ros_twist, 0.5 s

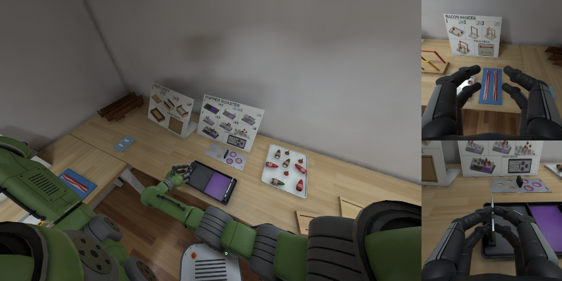R 511 112 83, 74 -48 -47, -53 -85 4, 0, tips 19 -4 146, 18 9 145, -18 8 145, -18 -5 145. L 414 682 378, 35 74 -58, 91 -43 0, 40, tips 18 28 147, 18 -28 147, -18 -28 147, -18 28 147. Base. Camera 110 0 803, 65 -4 -76, -5 -100 0

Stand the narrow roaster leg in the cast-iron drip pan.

right_twist: {linear: {x: -0.001, y: 0.001, z: -0.025}, angular: {x: 0.00, y: -0.01, z: 0.02}}
right_gripper: {position: 0.000}
right_thumb: {thumb_x: 0.000, thumb_y: 0.000, thumb_z: 0.000}
right_index: {index_x: 0.000, index_y: 0.000, index_z: 0.000}
right_middle: {middle_x: 0.000, middle_y: 0.000, middle_z: 0.000}
right_ring: {ring_x: 0.000, ring_y: 0.000, ring_z: 0.000}
left_twist: {linear: {x: 0.000, y: 0.000, z: 0.000}, angular: {x: 0.00, y: 0.00, z: 0.00}}
left_gripper: {position: 0.040}
left_thumb: {thumb_x: 0.000, thumb_y: 0.000, thumb_z: 0.000}
left_index: {index_x: 0.000, index_y: 0.000, index_z: 0.000}
left_middle: {middle_x: 0.000, middle_y: 0.000, middle_z: 0.000}
left_ring: {ring_x: 0.000, ring_y: 0.000, ring_z: 0.000}
cmd_vel: {linear: {x: 0.000, y: 0.000}, angular: {z: 0.000}}
